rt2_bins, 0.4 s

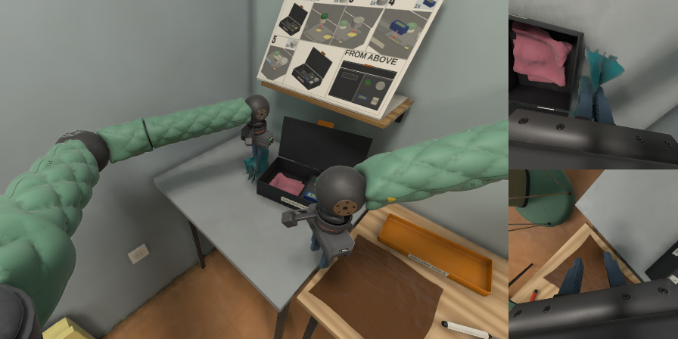R 480 -4 172, 0 0 -100, 82 57 0, 35. L 850 281 128, 10 0 -100, 19 98 2, 5. Base. Head 20 39. Camera 145 33 675, 72 27 -64, 35 -94 0

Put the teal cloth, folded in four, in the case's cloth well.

0 128 128 128 128 128 128 174 123 74 112 145 127 130 238 128 128 128 128 128
